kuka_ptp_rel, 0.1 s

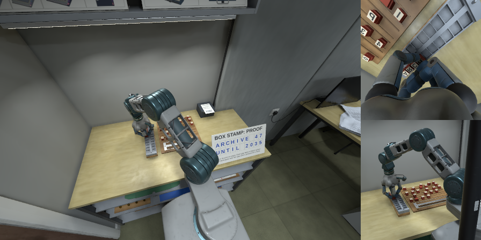R joints -6 -27 42 84 7 55 -63, 611 239 57, 0 -8 -100, -2 100 -8, 13, tips 0 -16 158, -23 0 97, 0 16 158, 15 0 129. Torso joints 578. Base. Camera 19 144 752, 68 -17 -71, -24 -97 0

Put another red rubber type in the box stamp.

PTP_REL {A1 0.04, A2 0.12, A3 0.14, A4 -0.12, A5 -0.26, A6 0.01, A7 0.04}
GRIP(0.0)
